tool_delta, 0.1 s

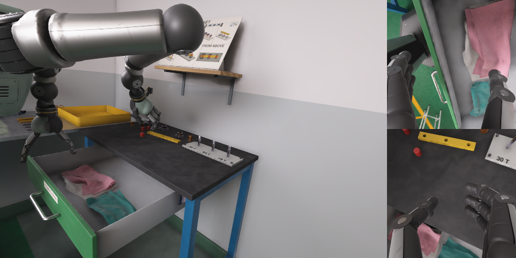R -182 220 864, 13 80 59, 97 0 -22, 45, tips 0 -32 145, 23 31 146, 0 31 147, -23 30 147. L -504 336 697, 0 100 1, 82 0 57, 126, tips 0 76 145, 23 -74 147, 0 -74 147, -23 -74 147. Base. Camera 1153, 3 25 97, 99 -11 0

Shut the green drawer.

R500500500500500500501t500500500i500500500m500500500r500500500 L499500505499501501500t500499500i500500501m500501501r500500500
